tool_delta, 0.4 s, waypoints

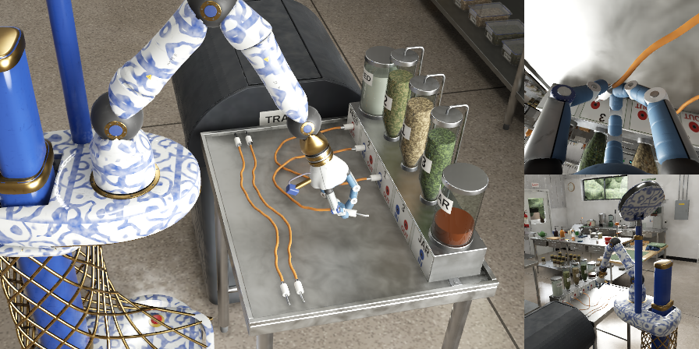R 210 1134 1258, 42 90 -11, 24 0 97, 6, tips 0 -14 145, 6 7 142, -3 10 143. Base. Camera 1205, 1 63 77, 100 -2 0

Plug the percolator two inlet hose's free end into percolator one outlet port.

R500560513484500469512t500525485i478484481m521480480 B500500500
